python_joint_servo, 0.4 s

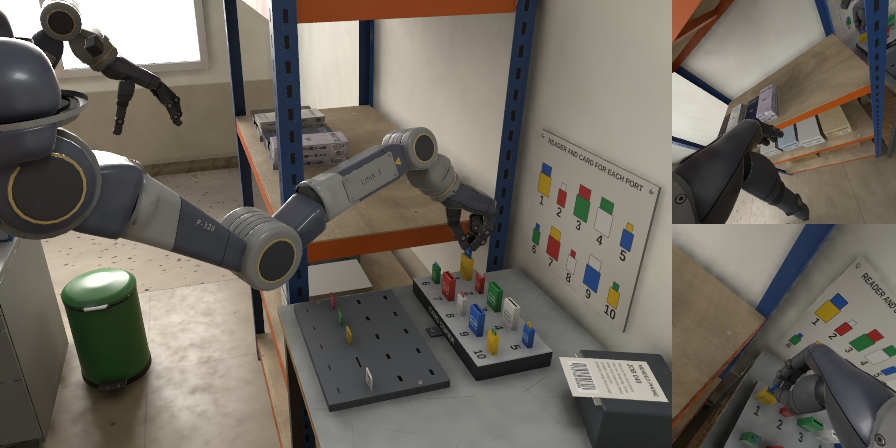R joints -11 59 2 41 -20 -61 29, 744 -127 89, 9 -1 -100, 96 -26 9, 0, tips 15 40 124, 24 52 125, 6 52 125, -10 43 56, -22 41 51. L joints -87 -60 135 130 76 -107 15, 326 355 259, 0 0 -100, -100 0 0, 96, tips 15 12 123, 21 -106 124, 4 -106 125, -13 -107 122, -28 -104 102. Torso joints 635. Base. Camera 66 -790 583, 46 77 -44, 85 -52 -2
right.servo_j([-0.196, 1.024, 0.034, 0.707, -0.350, -1.060, 0.499])
right.gripper.move(0.000)
right.move_thumb(0.015, 0.040, 0.124)
right.move_index(0.024, 0.052, 0.125)
right.move_middle(0.006, 0.052, 0.125)
right.move_ring(-0.010, 0.043, 0.056)
right.move_little(-0.022, 0.041, 0.051)
left.servo_j([-1.511, -1.052, 2.361, 2.263, 1.330, -1.872, 0.266])
left.gripper.move(0.096)
left.move_thumb(0.015, 0.012, 0.123)
left.move_index(0.021, -0.106, 0.124)
left.move_middle(0.004, -0.106, 0.125)
left.move_ring(-0.013, -0.107, 0.122)
left.move_little(-0.028, -0.104, 0.102)
torso.move(0.635)
base.move(0.000, 0.000, 0.000)

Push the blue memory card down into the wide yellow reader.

right.servo_j([-0.196, 1.016, 0.032, 0.689, -0.354, -1.035, 0.511])
right.move_thumb(0.016, 0.053, 0.119)
right.move_index(0.022, 0.046, 0.122)
right.move_middle(0.005, 0.045, 0.122)
right.move_little(-0.021, 0.041, 0.051)
